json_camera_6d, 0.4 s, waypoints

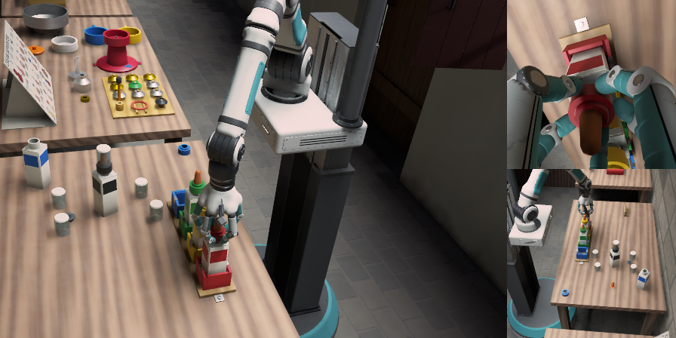R -91 158 1378, -11 82 56, -64 -49 59, 41, tips 0 -28 146, 24 -13 146, 23 16 145, -8 28 145, -30 2 145. Base. Camera 1093, 11 -82 -56
{"arm": {"position": [-0.091, 0.158, 1.378], "rotation": [-0.761, 0.292, -0.579, -0.638, -0.494, 0.590], "gripper": 0.041, "thumb": [0.000, -0.028, 0.146], "index": [0.024, -0.013, 0.146], "middle": [0.023, 0.016, 0.145], "ring": [-0.008, 0.028, 0.145], "little": [-0.030, 0.002, 0.145]}, "base": [0.000, 0.000, 0.000]}

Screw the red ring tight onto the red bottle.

{"arm": {"position": [-0.091, 0.159, 1.380], "rotation": [-0.765, 0.291, -0.574, -0.634, -0.496, 0.594], "gripper": 0.053, "thumb": [0.000, -0.035, 0.146], "index": [0.033, -0.013, 0.146], "middle": [0.024, 0.026, 0.145], "ring": [-0.017, 0.031, 0.146], "little": [-0.034, -0.007, 0.146]}, "base": [0.000, 0.000, 0.000]}
